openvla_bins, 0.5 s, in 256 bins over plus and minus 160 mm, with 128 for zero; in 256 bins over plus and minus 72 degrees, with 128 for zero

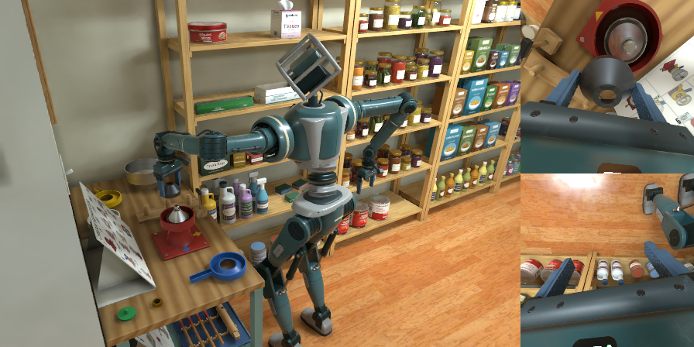R 555 77 2080, 0 90 44, -72 30 -62, 110. L -356 61 1558, 0 90 44, -51 38 -77, 81. Base. Camera 1751, 0 -89 -45

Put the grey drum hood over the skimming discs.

128 128 128 128 128 128 255 148 155 102 128 128 127 157 128 128 128
